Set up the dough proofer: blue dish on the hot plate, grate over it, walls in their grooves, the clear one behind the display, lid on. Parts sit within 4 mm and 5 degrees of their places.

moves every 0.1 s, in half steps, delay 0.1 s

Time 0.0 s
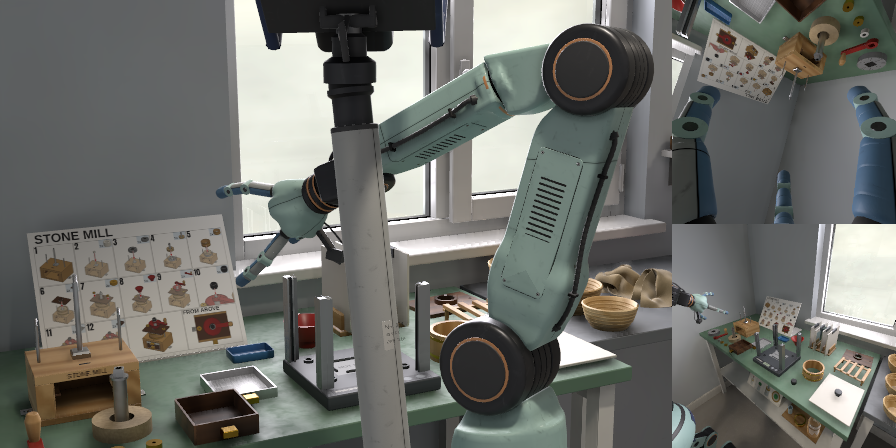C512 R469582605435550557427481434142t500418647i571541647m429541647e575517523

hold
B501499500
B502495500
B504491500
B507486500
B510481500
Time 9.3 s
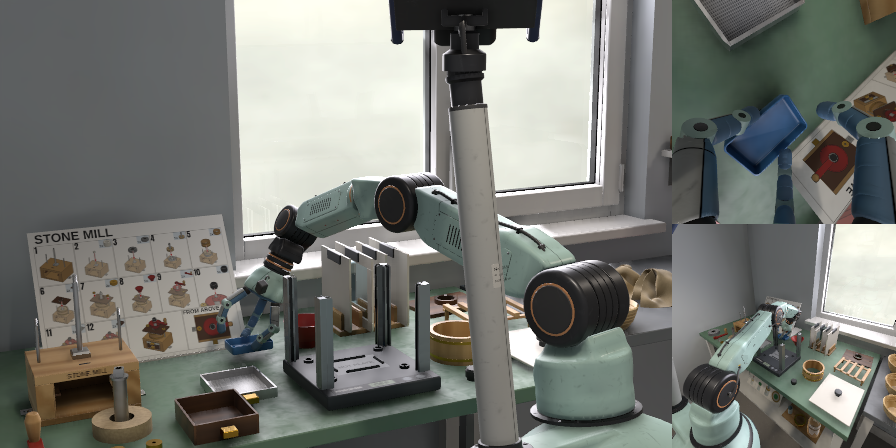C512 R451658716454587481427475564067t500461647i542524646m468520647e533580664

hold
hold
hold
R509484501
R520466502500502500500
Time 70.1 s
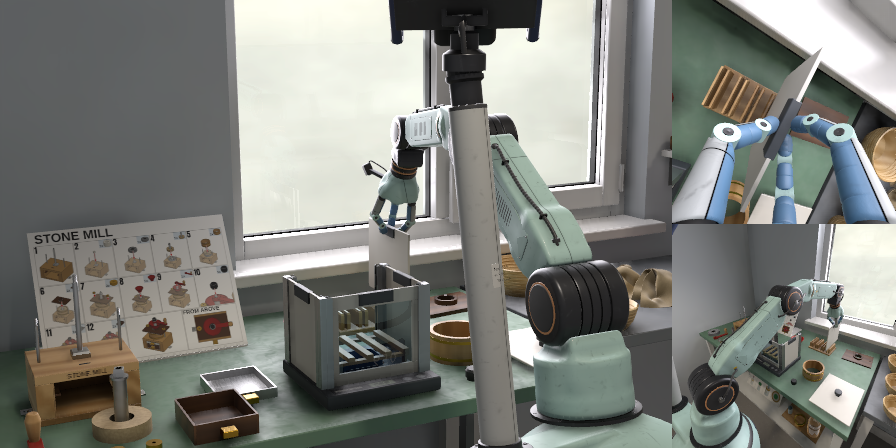C512 R531617776484591538592500540014t500485646i513508646m488508646e566555668

R487468473499478498500
R484460466499474498500
R481452458499468498500
R478448453500464500500
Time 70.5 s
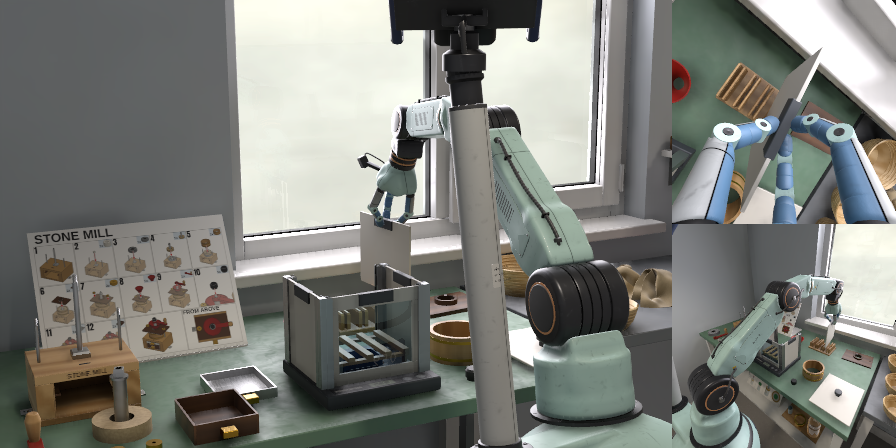C512 R528610771479591535584499554014t500485646i513508646m488508646e566550665

R475450450498462501500
R474452448497462499500
R473454446499462498500
R475454443500462500500
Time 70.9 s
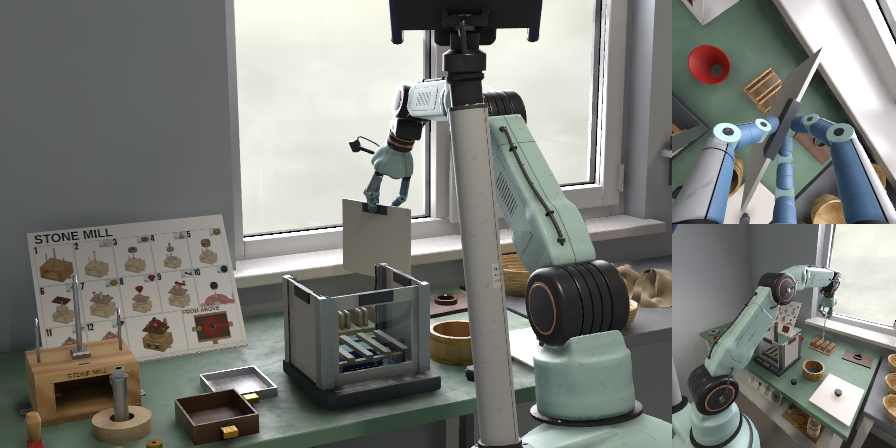C512 R523601761471591529569499573014t500485646i513508646m488508646e567543659

R474458442498464501500
R474458442498464501500
R473460440497462499500
R474462437499462498500
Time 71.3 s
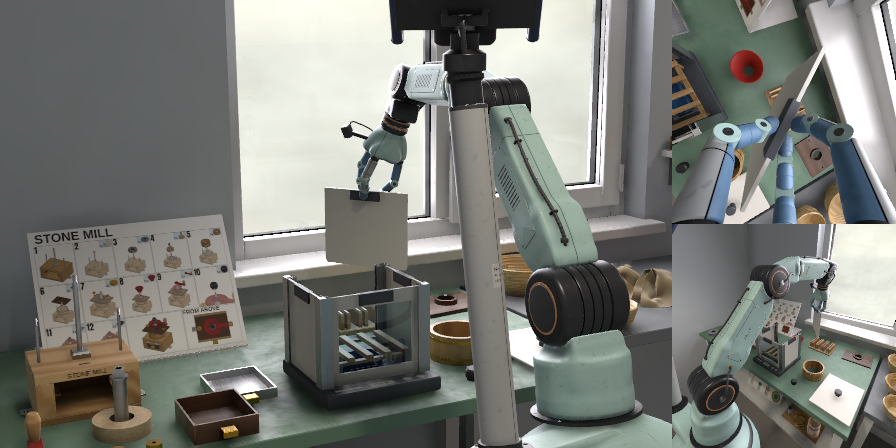C512 R517591748464591520546499589014t500485646i513508646m488508646e568538653

R472464438500462500500
R474464437498462501500
R474466437498462501500
R473468435498462501500
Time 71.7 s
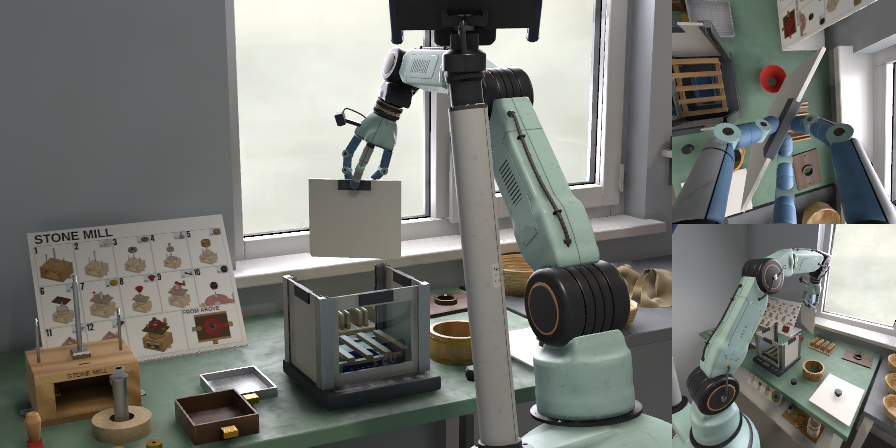C512 R510582733460591507515498599014t500485646i513508646m488508646e567533647

R476470436497464499500
R476472436499462498500
R476478436497462499500
R476484436497464499500
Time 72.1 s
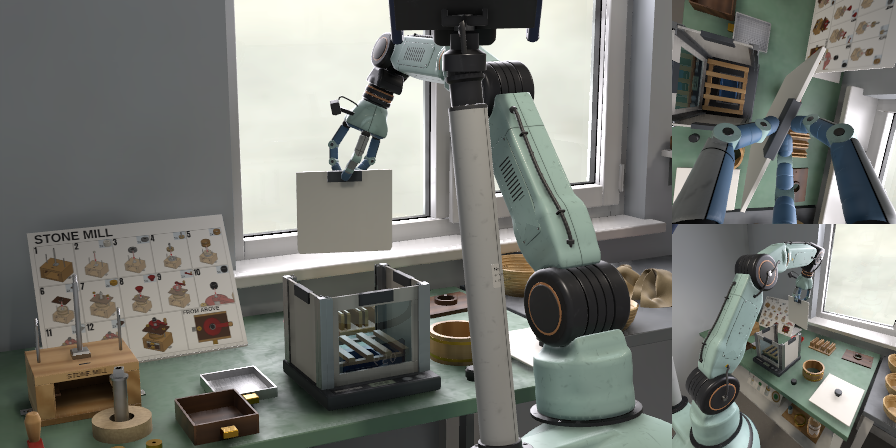C512 R504575718460591496486498599014t500485646i513508646m488508646e566531643

R482494445497470499500
R485506454497474499500
R491520473497484499500
R496528491
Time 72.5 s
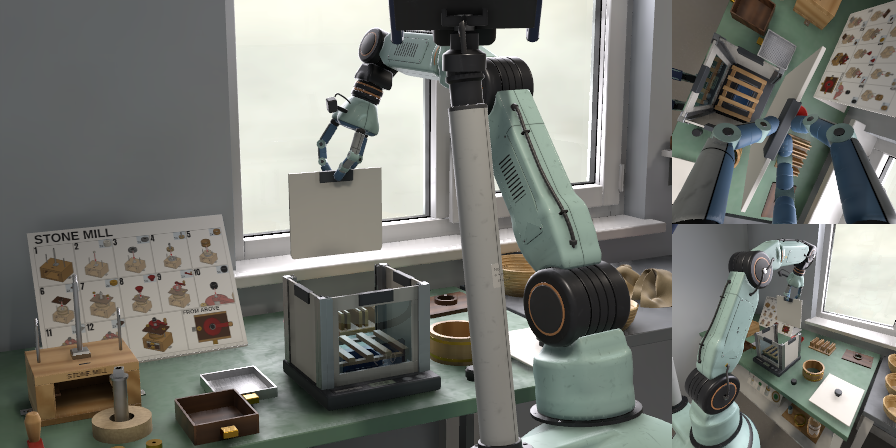C512 R500574706463592485463500593014t500485646i513508646m488508646e565529639

R500520500
hold
hold
hold
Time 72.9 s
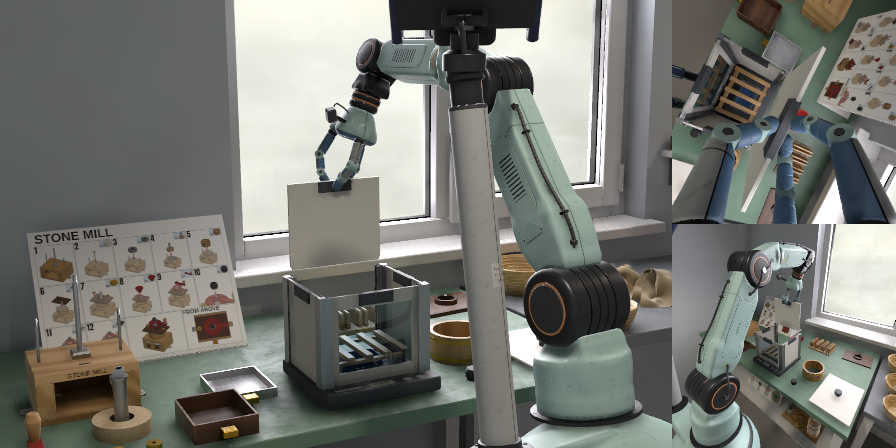C512 R500578704463591483461501592014t500485646i513508646m488508646e565529639

R500504500
R502510499
R501508497
R500504500
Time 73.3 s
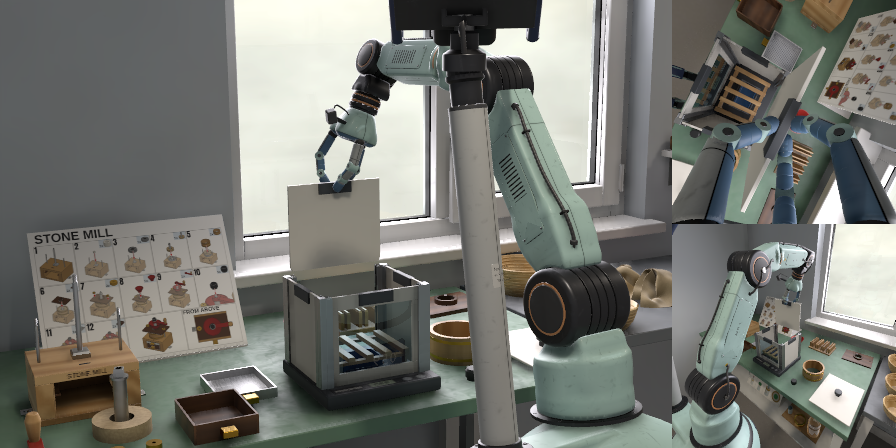C512 R500579704463592483461501592014t500485646i513508646m488508646e565529639

R500506500
R500508500
R500510500
R500512500
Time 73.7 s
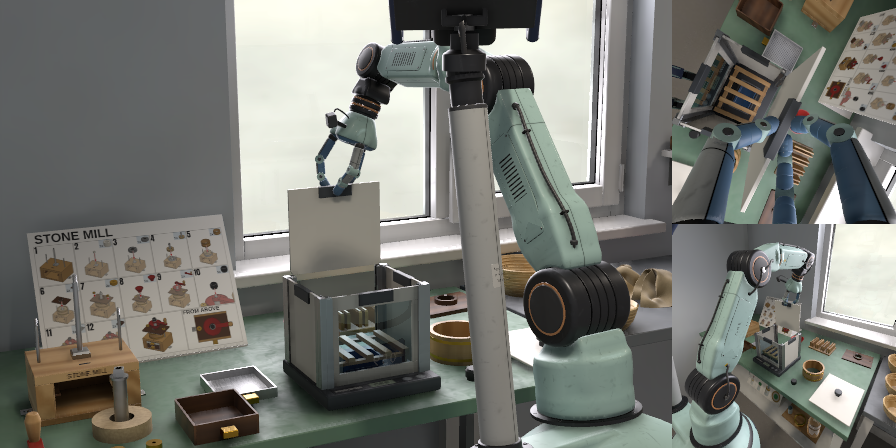C512 R500581704463591483461501592014t500485646i513508646m488508646e565528638

hold
hold
hold
R502516499
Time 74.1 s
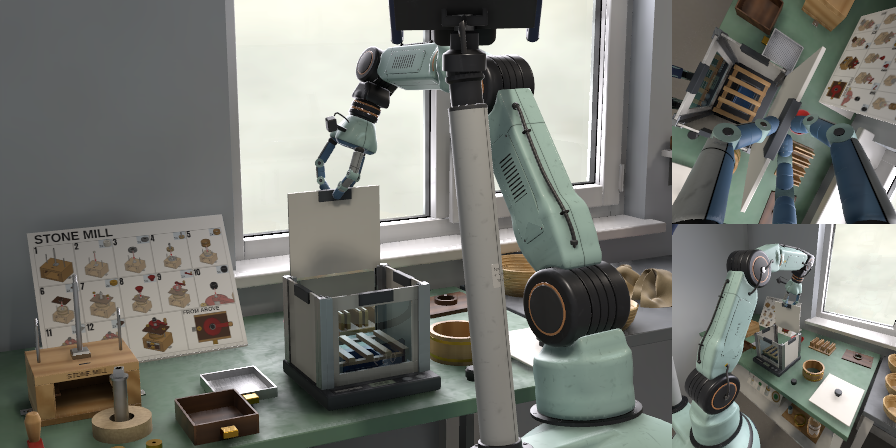C512 R500582704463591483461501592014t500485646i513508646m488508646e565528638

R501536497
R499548498
R500554500
R500566500
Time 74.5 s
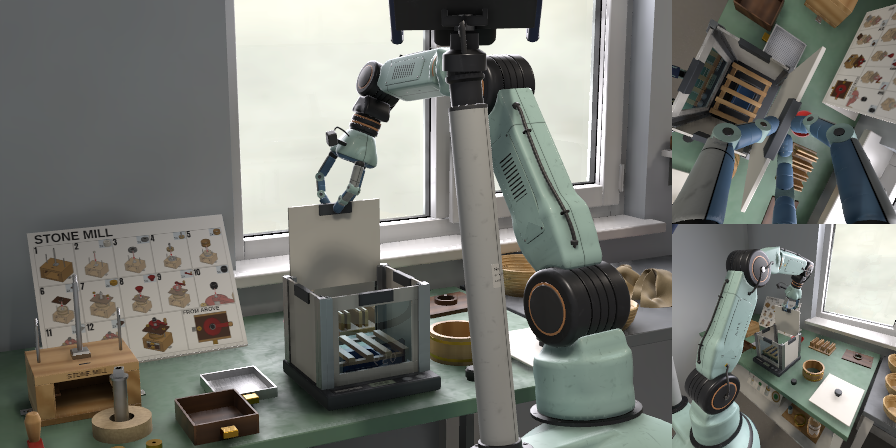C512 R500591704463591483461501592014t500485646i513508646m488508646e565528638

R502574499
R500576500
R501576502
R500570500
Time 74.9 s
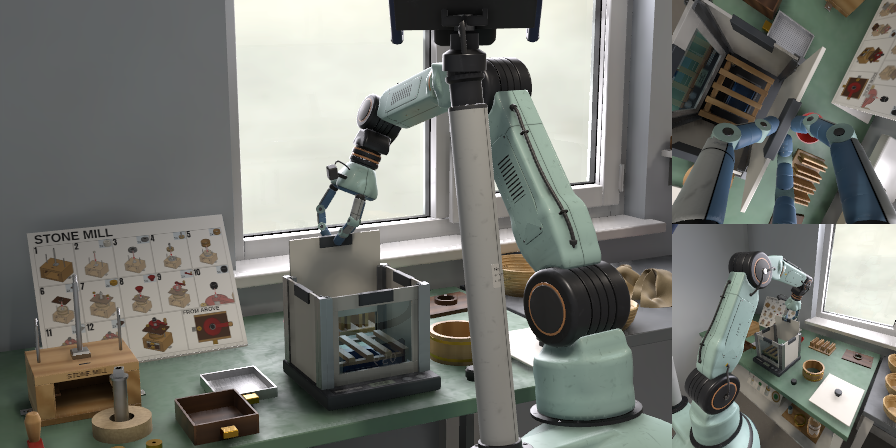C512 R500607704463591483461501592014t500485646i513508646m488508646e564529640

R500564500
R500550500
R502536499
R502526499
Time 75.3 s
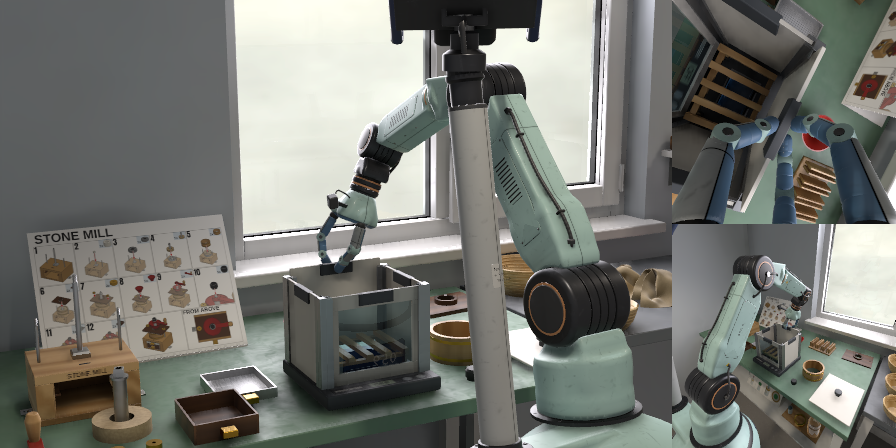C512 R500620704463591483461501592014t500485646i513508646m488508646e563532643

R501520502
R500510500
R500502500
Rt500502501i500499502m498499501
